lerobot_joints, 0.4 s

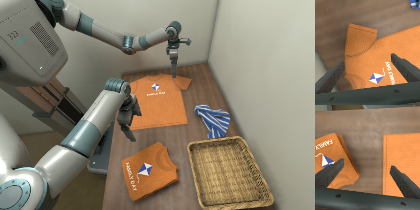R joints 68 40 -87 119 -110 88 -101, 496 -163 176, 0 0 -100, 0 100 0, 128. L joints 39 21 -20 85 31 -115 18, 658 297 148, 0 0 -100, 0 -100 0, 128. Torso joints 850. Base. Camera 715 -474 764, -17 59 -79, 98 13 -12
{"right_j1.pos": 68.4, "right_j2.pos": 39.6, "right_j3.pos": -87.2, "right_j4.pos": 118.7, "right_j5.pos": -110.0, "right_j6.pos": 88.3, "right_j7.pos": -101.0, "right_grip.pos": 100, "left_j1.pos": 38.9, "left_j2.pos": 20.5, "left_j3.pos": -19.6, "left_j4.pos": 84.8, "left_j5.pos": 31.2, "left_j6.pos": -115.4, "left_j7.pos": 18.1, "left_grip.pos": 100, "t1.pos": 849.8, "forward.pos": 0.0, "left.pos": 0.0, "turn_left.pos": 0.0}

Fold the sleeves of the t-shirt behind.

{"right_j1.pos": 68.4, "right_j2.pos": 39.8, "right_j3.pos": -87.2, "right_j4.pos": 118.5, "right_j5.pos": -109.9, "right_j6.pos": 88.1, "right_j7.pos": -101.3, "right_grip.pos": 100, "left_j1.pos": 39.1, "left_j2.pos": 20.4, "left_j3.pos": -19.7, "left_j4.pos": 84.6, "left_j5.pos": 31.1, "left_j6.pos": -115.5, "left_j7.pos": 18.2, "left_grip.pos": 100, "t1.pos": 849.8, "forward.pos": 2.4, "left.pos": -8.6, "turn_left.pos": 1.1}
